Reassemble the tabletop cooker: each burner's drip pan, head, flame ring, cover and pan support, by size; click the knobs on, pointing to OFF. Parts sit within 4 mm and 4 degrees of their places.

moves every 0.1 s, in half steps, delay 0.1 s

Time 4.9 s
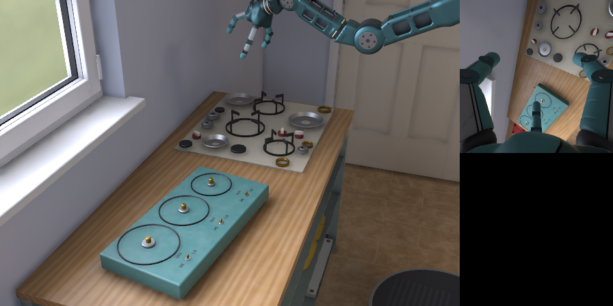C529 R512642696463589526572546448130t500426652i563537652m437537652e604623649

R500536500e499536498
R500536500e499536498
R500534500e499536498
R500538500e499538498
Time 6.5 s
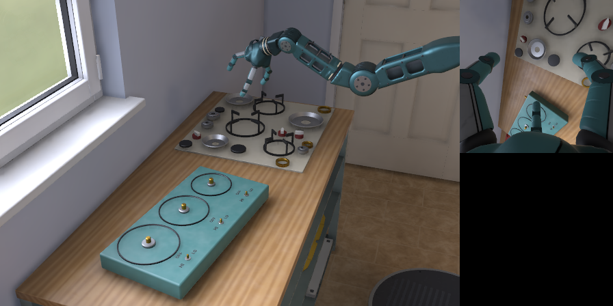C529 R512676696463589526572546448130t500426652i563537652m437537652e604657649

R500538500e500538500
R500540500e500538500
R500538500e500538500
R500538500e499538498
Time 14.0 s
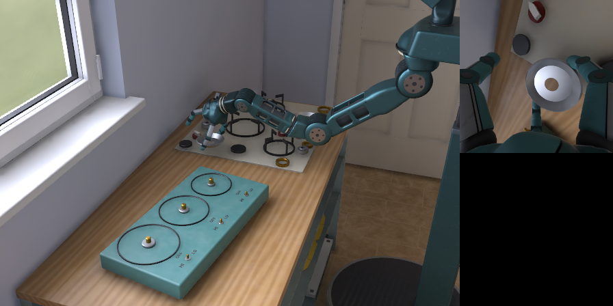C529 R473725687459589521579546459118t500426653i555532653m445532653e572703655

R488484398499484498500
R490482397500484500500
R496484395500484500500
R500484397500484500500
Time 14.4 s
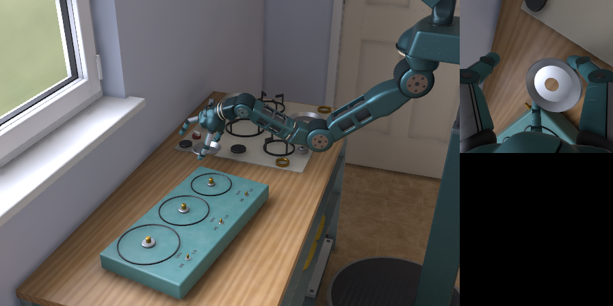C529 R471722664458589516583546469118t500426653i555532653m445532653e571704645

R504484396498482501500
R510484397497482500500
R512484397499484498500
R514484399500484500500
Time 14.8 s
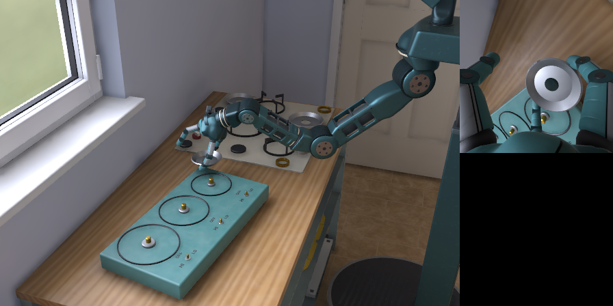C529 R473718640456589510587545480118t500426653i555532653m445532653e572705636

R514484399500484500500
R513486405499484498500
R508488425499488498500
R507492451500492500500
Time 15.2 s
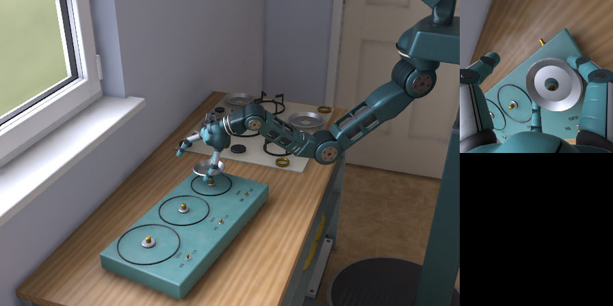C529 R475715620455589505589545490118t500426653i555532653m445532653e573704627

R504496478
R503498493
hold
hold
R504510505501500504500
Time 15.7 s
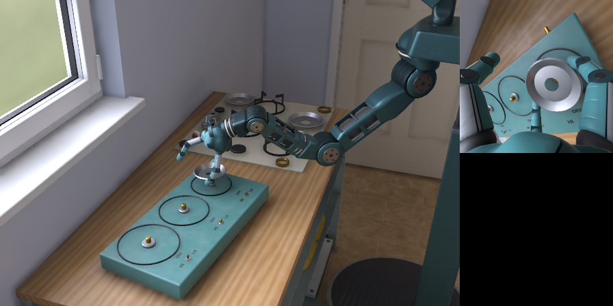C529 R476715617455589505589546491118t500426653i555532653m445532653e573704626

R506520508500500507500
R505532506501500504500
R502538503
R503536500
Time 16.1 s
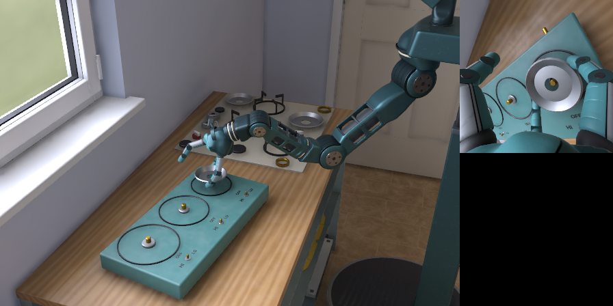C529 R476720618452587505587549491118t500426653i555532653m445532653e577709627

R500526500
R500514500
hold
Rm504498501
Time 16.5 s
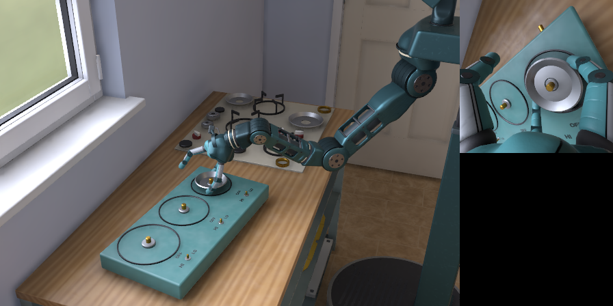C529 R476724618451587505587549491117t500426653i555532653m445532653e578710627

Ri496498501
R500508500
R500502500
R500496500
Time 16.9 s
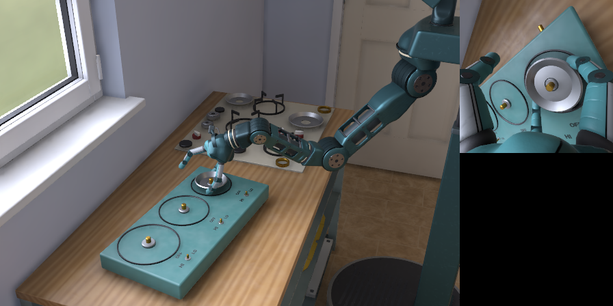C529 R476723618452587505587549491118t500426653i555532654m445532654e578710627

hold
hold
hold
hold
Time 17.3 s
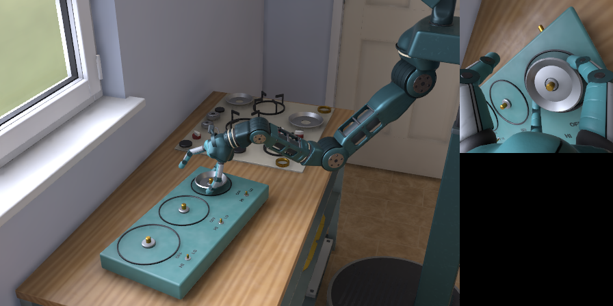C529 R476723618452587505587549491118t500426653i556532654m445532654e578710627

R500502500
R500506500
R502506499
hold
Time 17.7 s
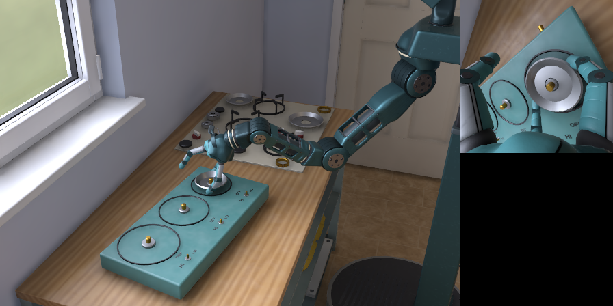C529 R476723618451587505587549491118t500426653i556532654m445532654e578710627

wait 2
Ri498499500m502499500
R500504500i500500501m500500501
R500502500t500499500i501501500m499501500
Rt500498500i501501500m498501500
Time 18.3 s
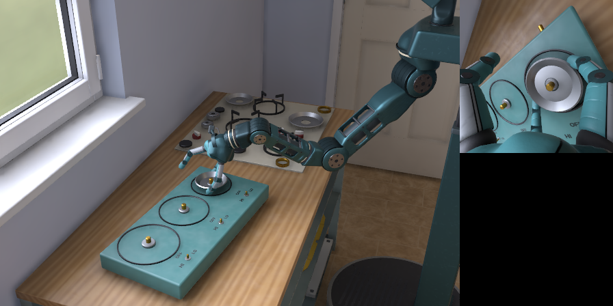C529 R476723618452587505587549491119t500426653i557533654m444532654e578710627

R500502500t500497500i502501500m498501500
R500498500t500497500i503501500m497502500
R500488500t500497500i507504500m492505500
R500478500t500499500i509505499m490506499
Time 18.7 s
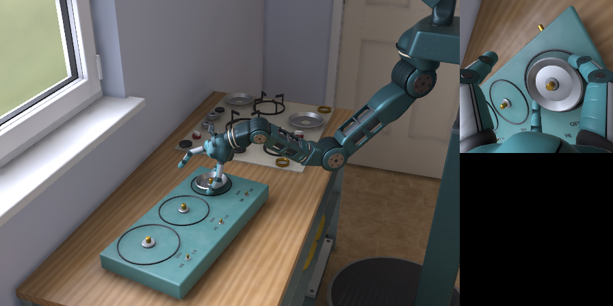C529 R476722618452588505587548491127t500422652i560535654m440534654e577709627

R500482500t500501500m492505498
Rt500502500i503502499m497502499
Rt500502500i500500499m500500499
hold
R499498508
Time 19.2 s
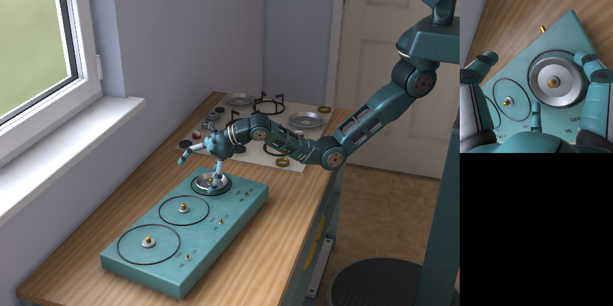C529 R476720618452587505587549491135t500424652i565538653m434538652e577709627

R492494540501506502500
R488492575500512503500
R485492592500514503500
R483490606504516502500m509495503
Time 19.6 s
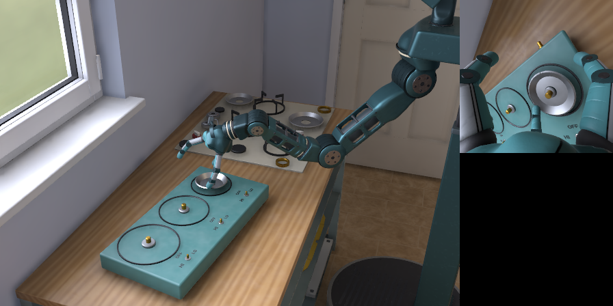C529 R474719629451587507585550485148t500424652i565538652m416548644e575708632

R484490618507516503500m522487509
R485498627507514503500m530483513
R481492604502514503500m508496503
R482488592502514503500m499500500
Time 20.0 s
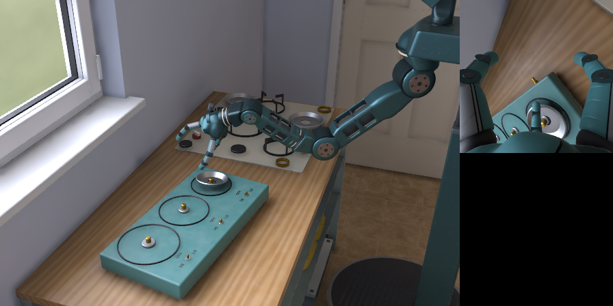C529 R470717655451586515582552475131t500424653i565538652m438536654e573706641

R484488588502514503500
R484490595502514503500
R484488598501514504500
R484490598501516504500
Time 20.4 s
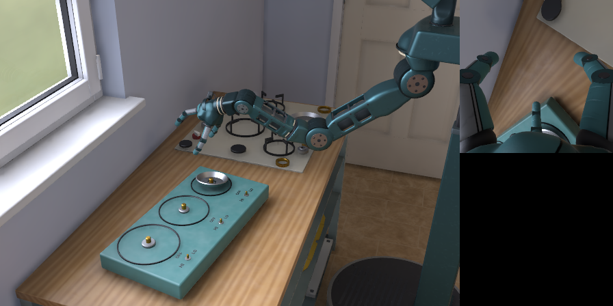C529 R467714675451584521578554467134t500425653i565538652m435537653e570701650

R483490593502516503500
R486490587502514503500
R489492567500510503500
R493496545501506502500
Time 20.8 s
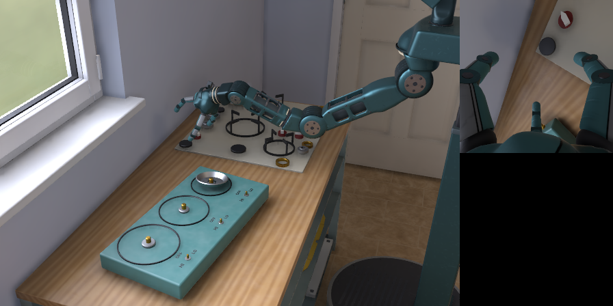C529 R464712694451583526573555460134t500424653i565538652m435537653e566694658

R496496522
hold
hold
hold
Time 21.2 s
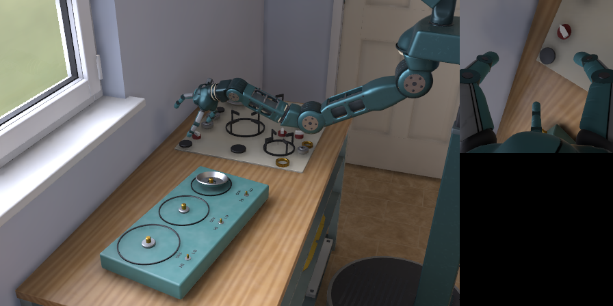C529 R463712697451583528572556460134t500424653i565538652m435537653e566693659

Ri501500500m499501500
Rt500494498i505503498m495503498
Rt500483494i515509495m485509494
Rt500474488i523514489m477514489
Rt500476487i524514487m476514487
Rt500486490i516509489m484509489
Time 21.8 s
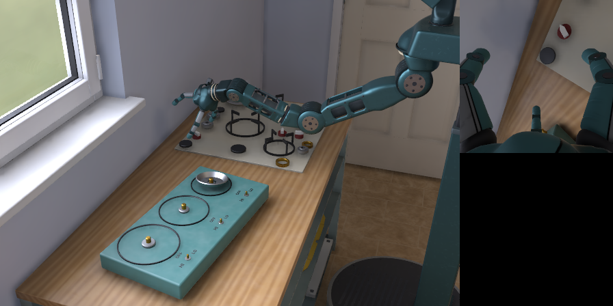C529 R463712697451583528572556460148t500403644i583548646m417548646e566693659

Rt500492494
hold
hold
B500500499
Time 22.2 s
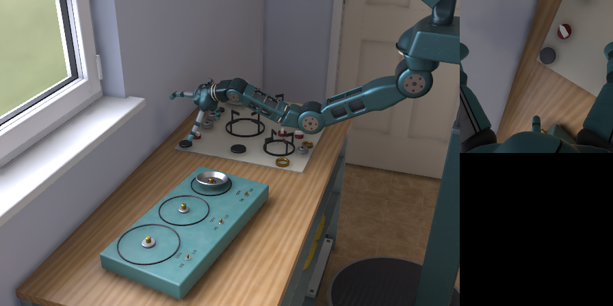C529 R463712697451583528572556460148t500391636i594554638m407554638e566693659

B496500493
R500500500 B489500482
B482501468
R506494501 B475501455
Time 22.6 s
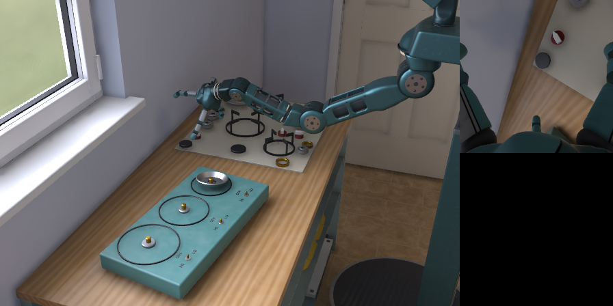C529 R471712705453583530570556456148t500391636i594554638m407554638e571693661

R505496504498502501500 B469501446
B464502438
R503498500 B461503430
B459503427
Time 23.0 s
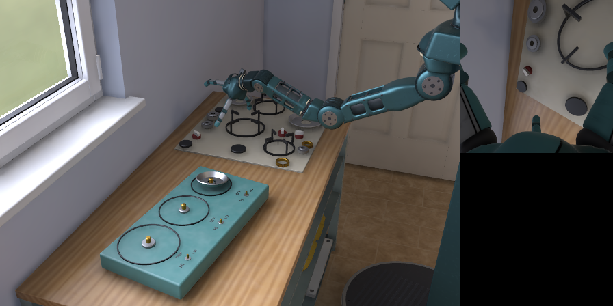C529 R501712731460583539560556442148t500391636i594554638m407554638e591693669

B459503428
B458503428
B460503431
B464502437
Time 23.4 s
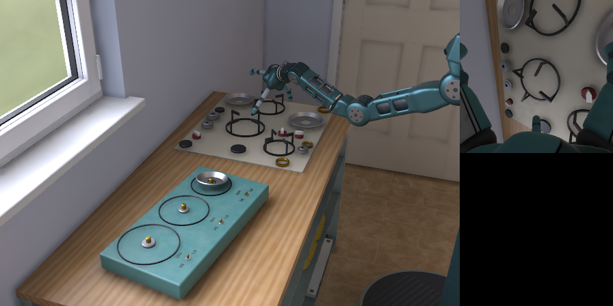C529 R542712752469583546545556431148t500391636i594554638m407554638e616693672

B469502446
R496504501 B474502455
R496504501 B481501467
B488501481
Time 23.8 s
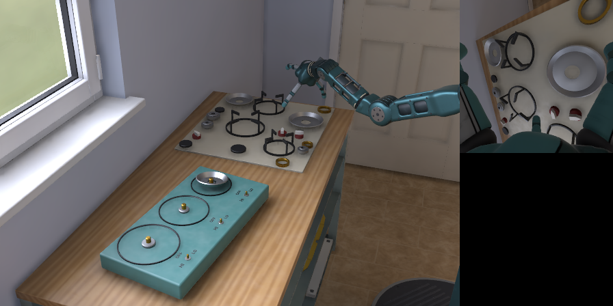C529 R571712761476583550535556425148t500391636i594554638m407554638e632693671

R494500499 B495501492
hold
hold
R500502500
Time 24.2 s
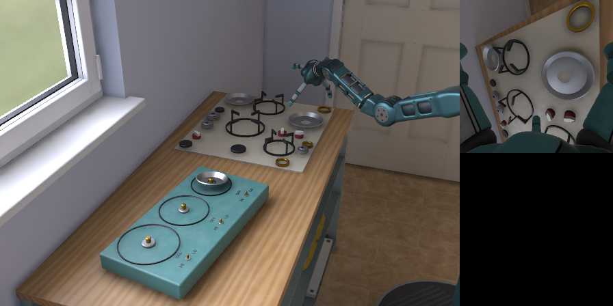C529 R572712761477583551534556424148t500391636i594554638m407554638e633693671

hold
hold
hold
hold
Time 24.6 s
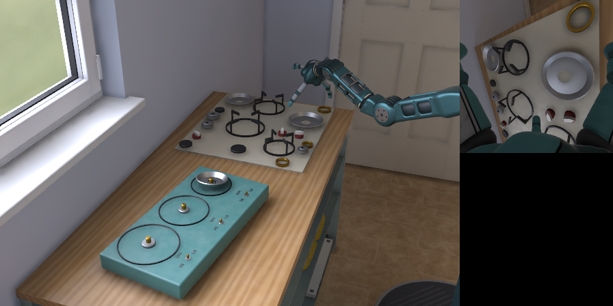C529 R573712761477583551534556424148t500391636i594554638m407554638e633693671

Rt500508506i494497503m506497503
Ri490494507m509495507
Rt500507505i495497503m505497503
Rt500505504i496498503m503498503
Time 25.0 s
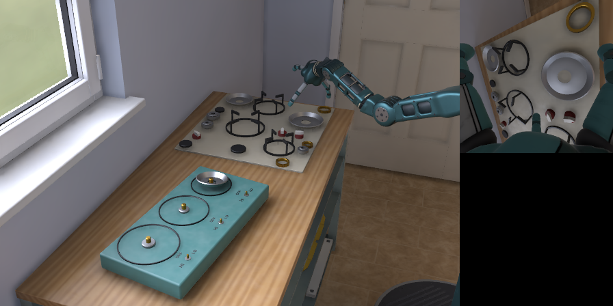C529 R573712761477583551534556424148t500399641i587550642m413550643e633693671

Ri497498502m503498502
Rt500503502
Ri496497503m506497504
Rt500501501i499500501m501500501
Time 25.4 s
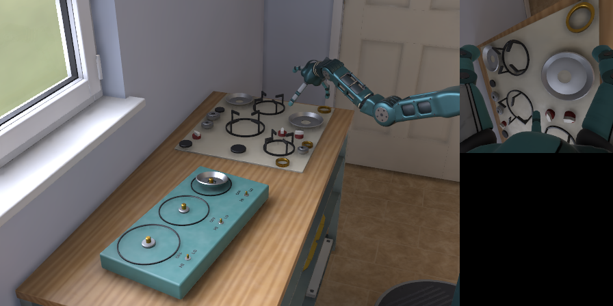C529 R573712761477583551534556424148t500403644i583548645m417548645e633693671

Rt500503502i496498503m505497503
Rt500500501i501501500m498501499
hold
Rt500499499
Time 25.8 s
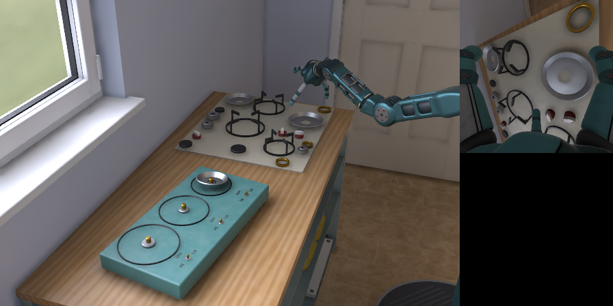C529 R573712761477583551534556424148t500403645i583548646m417548646e633693671

hold
R500508500
R498524501
R497548502
R495572504
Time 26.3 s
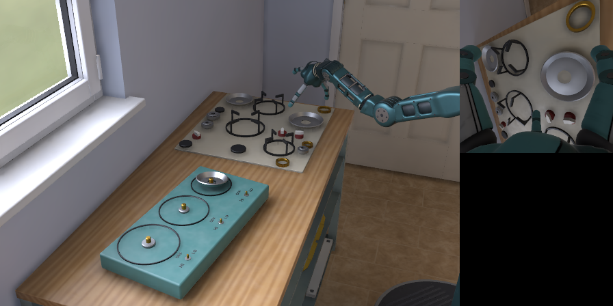C529 R572716761477583551534556424148t500403645i584548645m416548645e634694670

R497578502
R498566501
R500548500
R500534500
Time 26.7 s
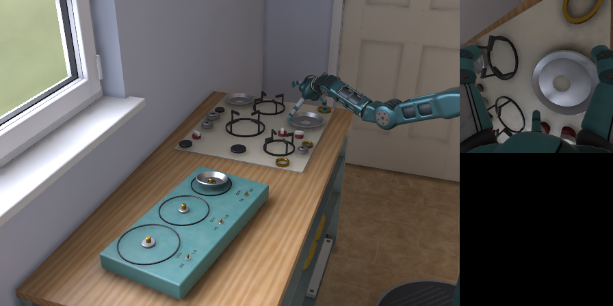C529 R572731762477583551534556424148t500403645i584548645m416548645e634696669

R500520500
hold
hold
hold
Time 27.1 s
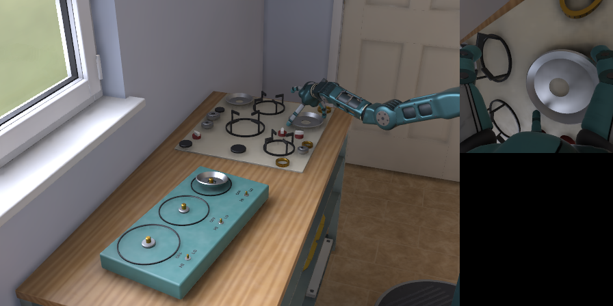C529 R572735762477583551534556424148t500403645i584548645m416548645e634696669

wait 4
Ri493496504m506496504
Ri492495504m508495504
Ri492495504m508495504
Ri491495504m509495504
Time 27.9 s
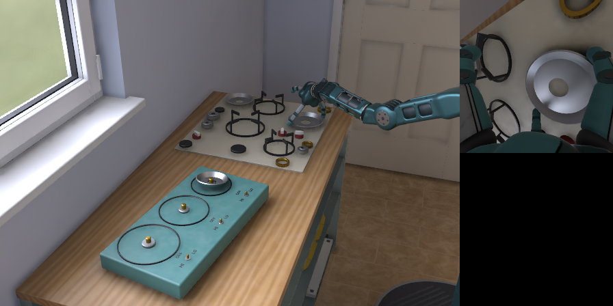C529 R572735762477583551534556424148t500403645i579545648m421545648e634696669

hold
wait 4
R500472500
R501442502
R500424510
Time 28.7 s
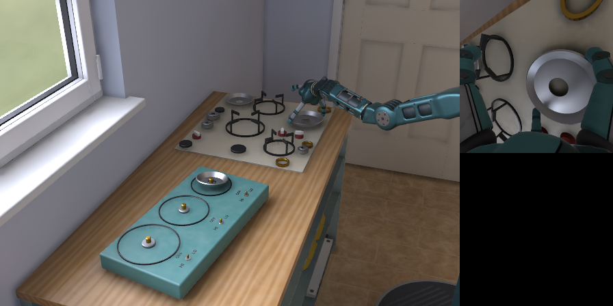C529 R572729762477583551534556424148t500403645i579545648m421545648e634696669

R500418517
R498414521500498500500
R498414524
R499416523
